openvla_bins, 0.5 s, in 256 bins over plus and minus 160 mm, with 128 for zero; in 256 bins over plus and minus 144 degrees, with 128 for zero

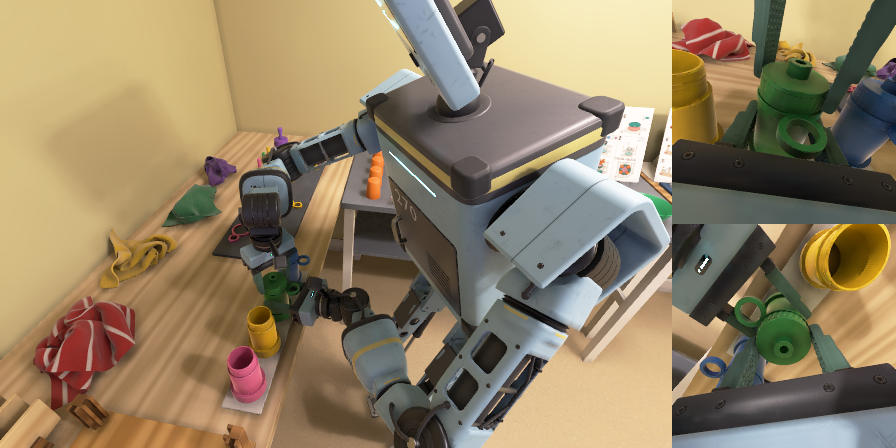R -150 136 797, -1 79 61, -76 39 -52, 60. L -149 175 826, -93 -7 36, 33 -57 75, 57. Base. Camera 718, 1 -79 -61

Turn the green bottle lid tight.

128 128 129 128 130 129 171 128 128 128 128 128 128 110 128 128 128
